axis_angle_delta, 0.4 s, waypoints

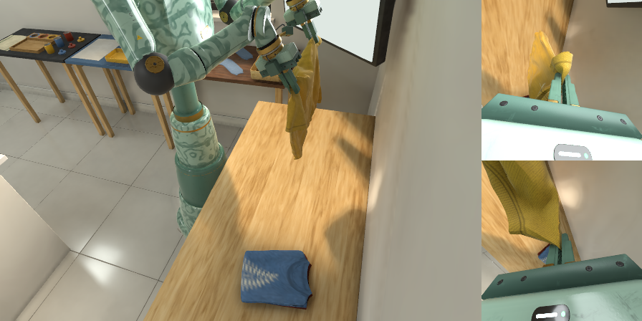R 478 -157 518, 49 2 -87, 87 -12 48, 3. L 480 124 535, 44 -1 -90, 90 0 44, 5. Base. Camera 634 -915 1015, -30 64 -71, 94 34 -9

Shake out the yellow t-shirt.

right position: 0.3 -0.1 1.4; rotation: -0.56 0.42 0.71 7.9; gripper: 0.2
left position: -0.2 0.6 -0.6; rotation: 0.08 0.60 0.80 0.3; gripper: 0.3
base: 0.0 0.0 0.0
